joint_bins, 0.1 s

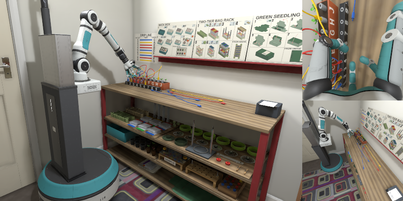R joints -10 13 120 -49 34 -75, 606 2 913, 43 -36 -83, -44 72 -54, 40, tips 0 -29 133, 111 -36 131, 16 22 133, -17 22 132, -113 -37 129. Torso joints 563. Base. Camera -623 -1312 1173, 71 65 -27, 68 -74 2

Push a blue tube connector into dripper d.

135 134 115 154 140 112 64 128 128 128 128 128 128 128 128 128 128 128 128 128 128 128 128 128 128 128
